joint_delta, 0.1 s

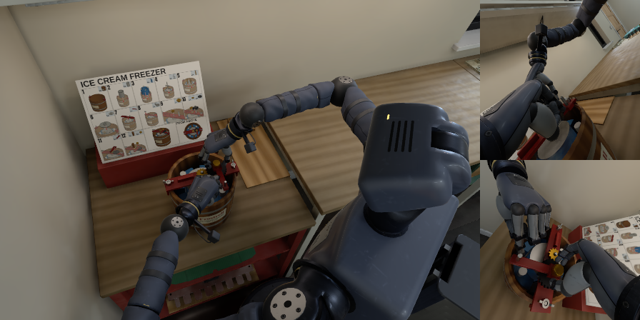R joints 82 42 -88 108 71 -54 22, 529 -69 249, 0 -1 -100, 66 75 -1, 36, tips 15 21 124, 23 72 125, 7 72 125, -10 40 66, -21 39 59. L joints 54 48 -77 109 136 -18 -76, 461 -8 238, 15 -66 -74, -16 72 -68, 0, tips 21 -44 80, 17 -51 125, 6 -44 74, -10 -40 67, -22 -39 60. Torso joints 727. Base. Camera 101 396 1063, 36 -51 -78, -76 -64 6

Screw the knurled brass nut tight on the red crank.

R491492521423699508164501t499500500i500500500m500500501r500500500l500500500 L501497495495498500501500t501499500i500500499m500500501r500500500l499500501
